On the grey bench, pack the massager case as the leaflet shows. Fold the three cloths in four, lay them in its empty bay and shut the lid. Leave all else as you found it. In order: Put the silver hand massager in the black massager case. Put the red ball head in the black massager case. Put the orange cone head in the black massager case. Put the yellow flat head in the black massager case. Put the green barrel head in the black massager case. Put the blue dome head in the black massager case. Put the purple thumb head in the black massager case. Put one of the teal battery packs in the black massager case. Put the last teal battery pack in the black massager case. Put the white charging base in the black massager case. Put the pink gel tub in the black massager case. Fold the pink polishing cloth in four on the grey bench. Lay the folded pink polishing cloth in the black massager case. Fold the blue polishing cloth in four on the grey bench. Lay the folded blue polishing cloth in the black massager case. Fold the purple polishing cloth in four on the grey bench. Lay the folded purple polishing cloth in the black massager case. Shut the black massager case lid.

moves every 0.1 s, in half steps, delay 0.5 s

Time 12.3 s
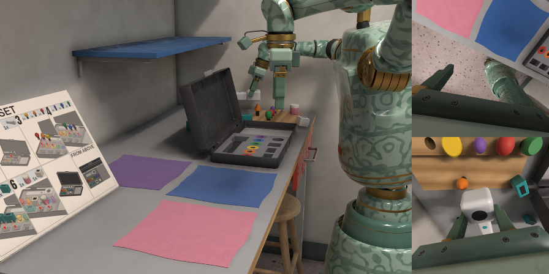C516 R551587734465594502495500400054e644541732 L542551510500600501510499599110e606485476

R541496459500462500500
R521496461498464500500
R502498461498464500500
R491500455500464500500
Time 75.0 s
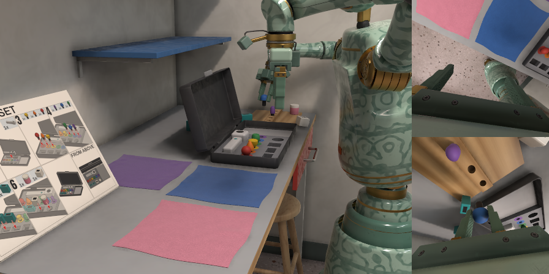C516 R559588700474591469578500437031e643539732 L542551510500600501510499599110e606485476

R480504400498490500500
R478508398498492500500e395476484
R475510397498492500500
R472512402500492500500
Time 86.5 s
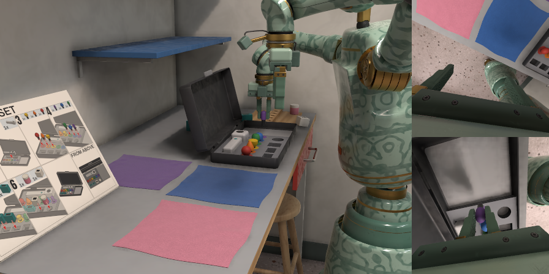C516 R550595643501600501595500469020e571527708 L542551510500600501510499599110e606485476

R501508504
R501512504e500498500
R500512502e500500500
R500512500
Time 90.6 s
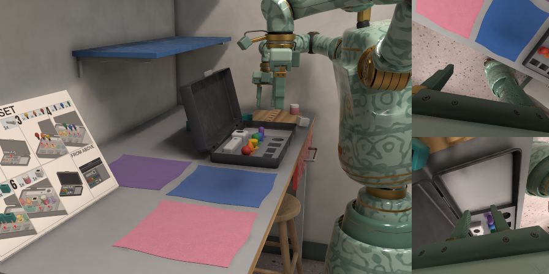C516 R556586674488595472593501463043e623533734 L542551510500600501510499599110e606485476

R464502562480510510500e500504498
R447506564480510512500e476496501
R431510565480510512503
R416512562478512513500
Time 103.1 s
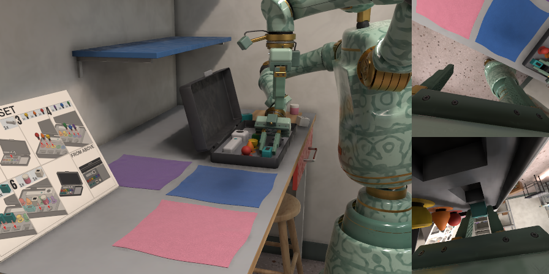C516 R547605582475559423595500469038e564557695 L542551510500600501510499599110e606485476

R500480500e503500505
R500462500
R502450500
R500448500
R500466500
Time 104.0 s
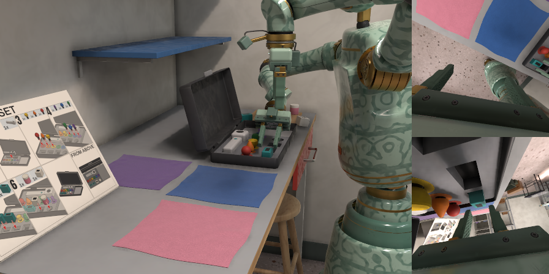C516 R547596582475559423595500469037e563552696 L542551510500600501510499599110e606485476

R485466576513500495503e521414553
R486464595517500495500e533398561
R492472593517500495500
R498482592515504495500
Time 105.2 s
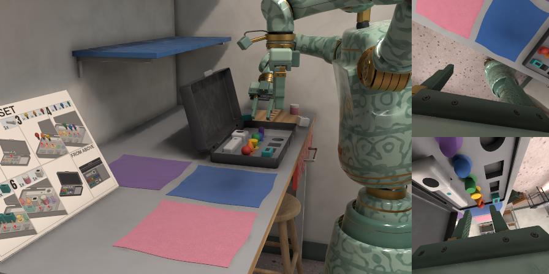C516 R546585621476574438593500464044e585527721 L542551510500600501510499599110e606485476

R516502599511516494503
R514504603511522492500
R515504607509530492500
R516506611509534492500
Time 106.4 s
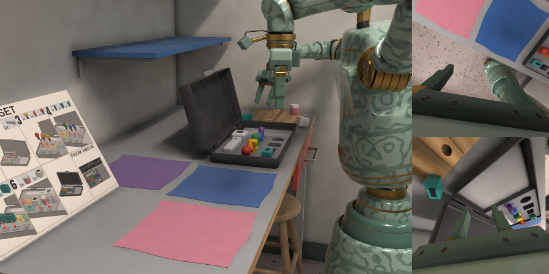C516 R554587688465588468566499425047e641541733 L542551510500600501510499599110e606485476

R459542541502534498500
R474526524502520500500
R491508508
R500500502
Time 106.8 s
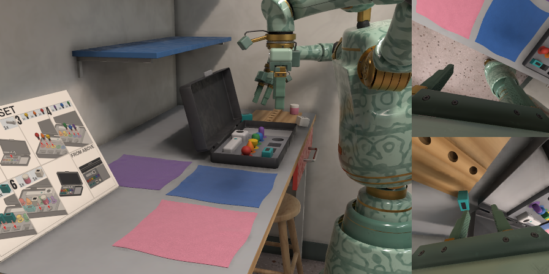C516 R550591702462590480545499411047e641540733 L542551510500600501510499599110e606485476

hold
R500502500
R493512497
R489522496
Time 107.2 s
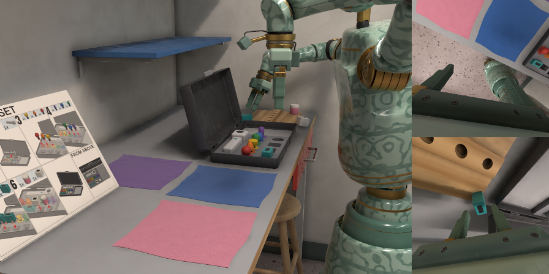C516 R545597707460591487530500405047e636539734 L542551510500600501510499599110e606485476

R487526495
R487528495500500500497
R489528496
R489524496
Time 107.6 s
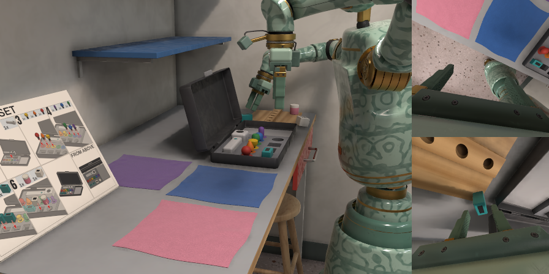C516 R544598707460591487530500405047e635538734 L542551510500600501510499599110e606485476

R493514497
hold
hold
R502498500500500500493
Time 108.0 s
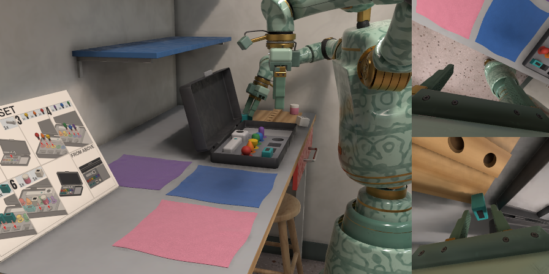C516 R541604706460591487530500405044e630537734 L542551510500600501510499599110e606485476

hold
hold
R500500500500500500493
hold
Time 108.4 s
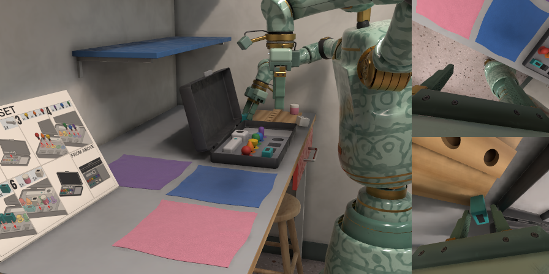C516 R540606706460591487530500405044e629537734 L542551510500600501510499599110e606485476

R500500500500500500493
hold
hold
R502498502
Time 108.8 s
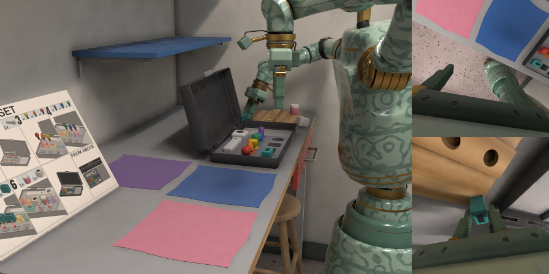C516 R540606706460591487530500405030e629537734 L542551510500600501510499599110e606485476

R502498502500500502493
R500498500
R500498498500500500500
hold
R502494500
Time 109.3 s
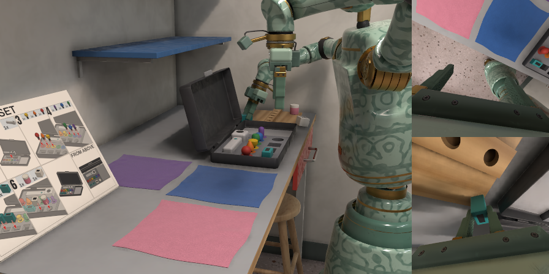C516 R540606706460591487530500405028e629537734 L542551510500600501510499599110e606485476

R514464499500492500500
R528434496498484502500
R543432489499476504500
R553446481498468502500
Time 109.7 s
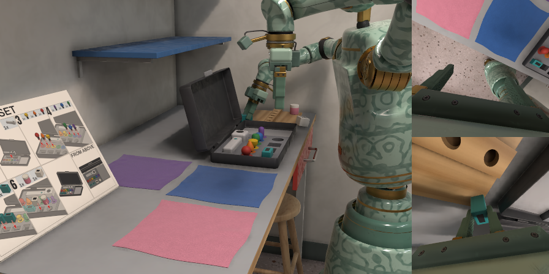C516 R540606706460591487530500405028e629537734 L542551510500600501510499599110e606485476

R552460475496464503500
R543470471496464503500
R530478457496464503500
R517480442496462503500
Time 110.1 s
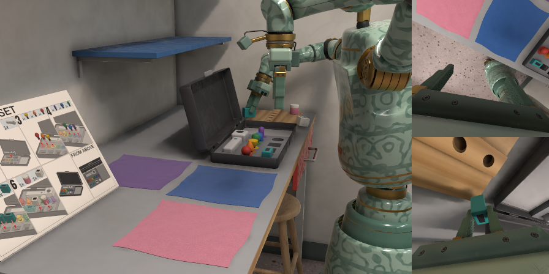C516 R546596705460590483541500409028e637539733 L542551510500600501510499599110e606485476

R505482424496464503500
R500486408495464503500
R494488399495464503500
R493490393496464503500
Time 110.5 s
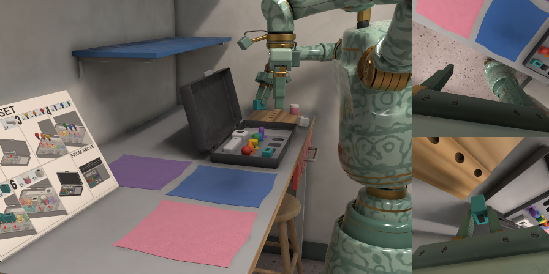C516 R555589698464589471564500423028e645540732 L542551510500600501510499599110e606485476

R493492395496466503500
R494494397496470503500e412470497
R492496400496480501500e406466488
R490498400498490500500
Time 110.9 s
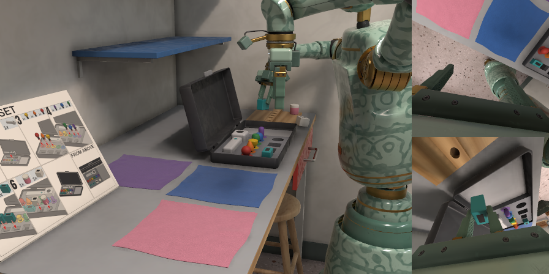C516 R555586679472587459582500443028e635537734 L542551510500600501510499599110e606485476

R488498400500494500500
R487498396500494502500
R489498396500494502500e392474450
R494500397498494500500e399476443
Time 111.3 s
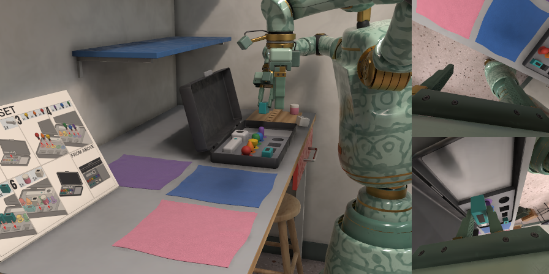C516 R553585656481586453593500462028e615530733 L542551510500600501510499599110e606485476

R500504398498496500500
R506512399
R511524400
R510536406
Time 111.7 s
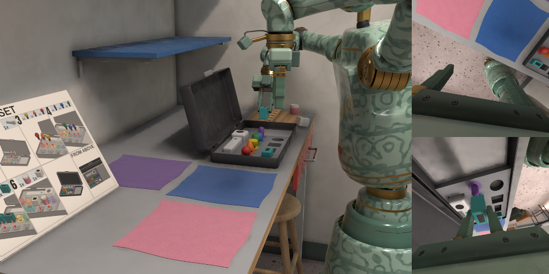C516 R551585634483586453594500467028e592525724 L542551510500600501510499599110e606485476

R506552415
R499560433e449540431
R498542462
hold
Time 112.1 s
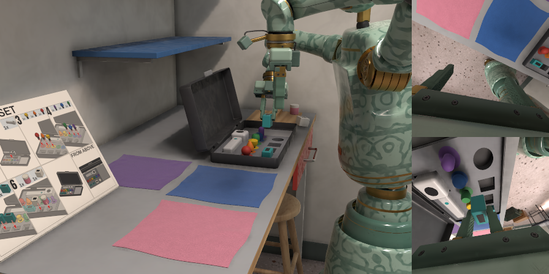C516 R552588612485586452595500469028e571524708 L542551510500600501510499599110e606485476

R500500500
hold
hold
R500500500506500499500
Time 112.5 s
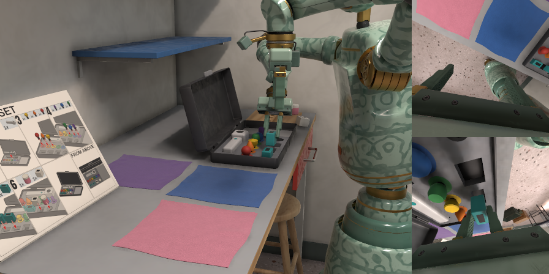C516 R552599598485586452595500469028e560531694 L542551510500600501510499599110e606485476

R500500502510500498500
R500500502511500496500
R500500500509500496500
R500500500506500499500
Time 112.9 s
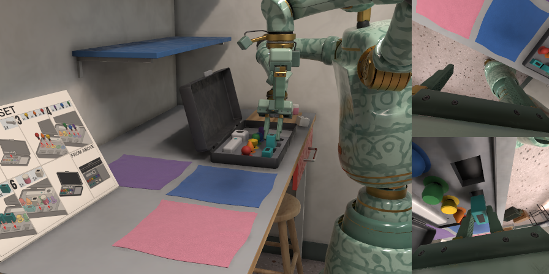C516 R552599598484586452595500469028e560531694 L542551510500600501510499599110e606485476

hold
hold
R500500500
R500502500
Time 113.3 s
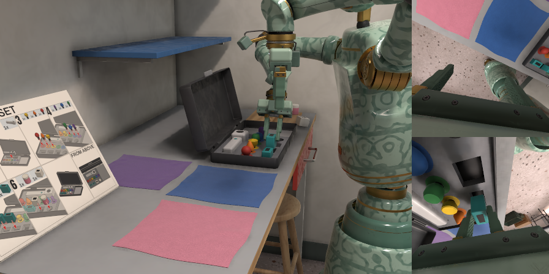C516 R552600598487590458595500469028e558528690 L542551510500600501510499599110e606485476

R502506502
R502508502
R502510500
R502510500
R500512500
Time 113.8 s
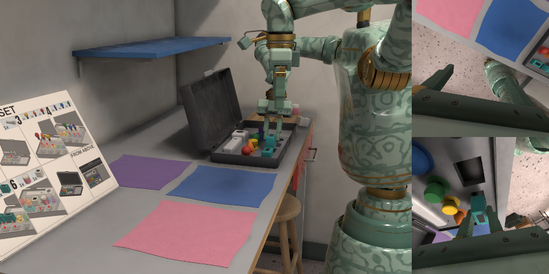C516 R552600598486590459595500469028e558528690 L542551510500600501510499599110e606485476

R500514500
R502514500
R502514502
R500508502
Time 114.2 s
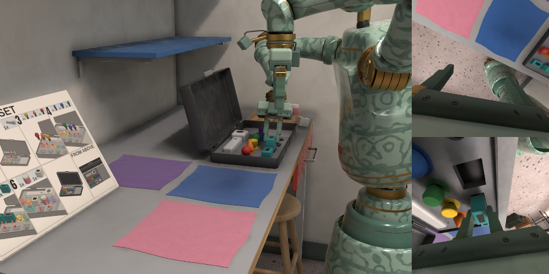C516 R552602598487590459595500469028e558530689 L542551510500600501510499599110e606485476

hold
R500498500
hold
R502500500500500500510
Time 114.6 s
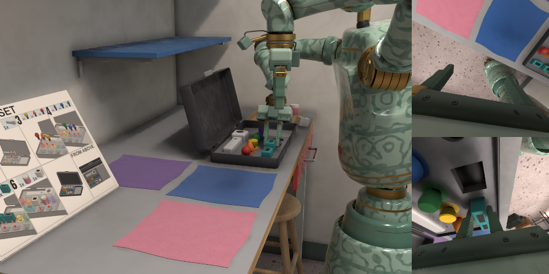C516 R552605598486590459595500469028e557532689 L542551510500600501510499599110e606485476

R502498500500500500509
hold
R500498500
hold
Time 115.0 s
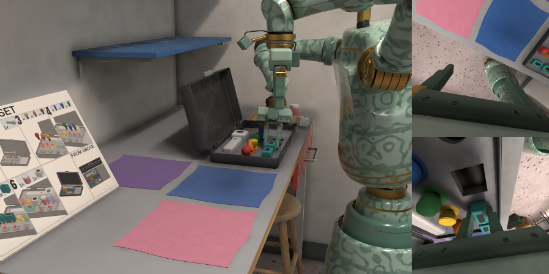C516 R552606598486590459595500469028e557533689 L542551510500600501510499599110e606485476

hold
R500496500
R500480500
R502462500
R502450500
R502448500
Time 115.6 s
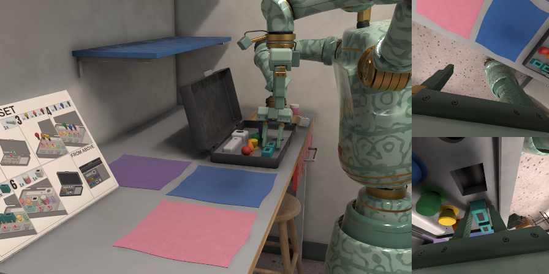C516 R552606598487590459595500469037e557532689 L542551510500600501510499599110e606485476

R502466500e504470499
R500488500e502484498
Re500498498
hold
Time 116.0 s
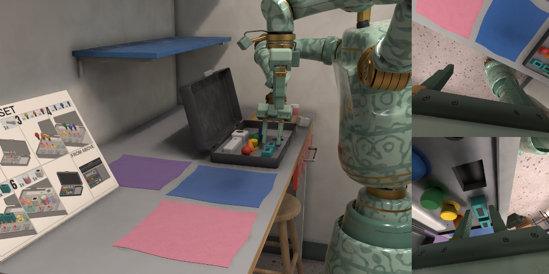C516 R552600598486590459595500469037e558528690 L542551510500600501510499599110e606485476

R499496506500500500504
R494484540502498500500
R489472576502496500504
R490470594502496500500
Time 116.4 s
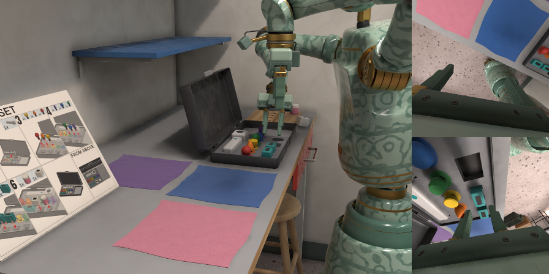C516 R552595598486590459595500469037e559524690 L542551510500600501510499599110e606485476

R496474595504496499504
R506482591504494499500
R513490593502492500500
R517494595500490498500
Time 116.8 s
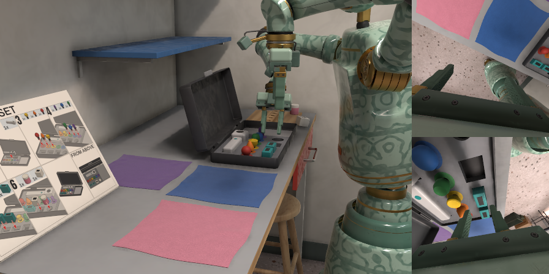C516 R551592604487591460595500470045e564522698 L542551510500600501510499599110e606485476

R519496596502488498505e590506562
R523496595502488500500
R525498595502488500503
R527500596502488500500
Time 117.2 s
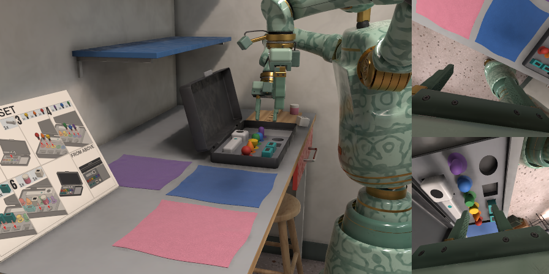C516 R551588624489591461596501474049e580521716 L542551510500600501510499599110e606485476

R529500594502486500500
R533502591501482506500
R538504590502478512504
R546506589503476514500
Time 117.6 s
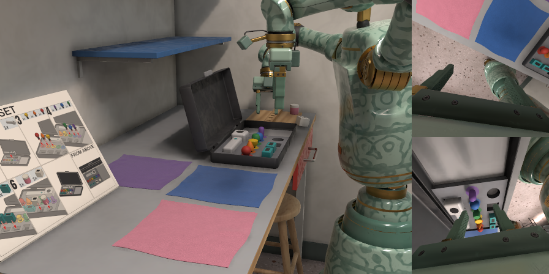C516 R555586645492591460598500482057e601524728 L542551510500600501510499599110e605485476

R552510586503476516500e615560493
R557514582504474518500e617560483
R562516577503474516503e609554472
R564518573503478514500
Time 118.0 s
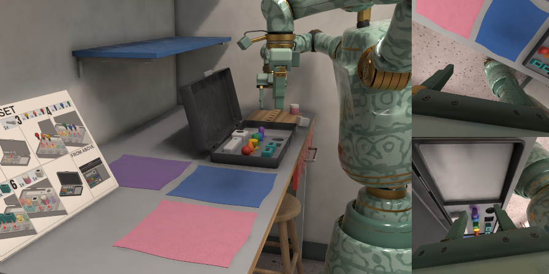C516 R562587666494591459600504494061e624533734 L542551510500600501510499599110e606485476

R564520567504480511500
R567524562504488507500
R575528558e581506455
R580532551e572500453
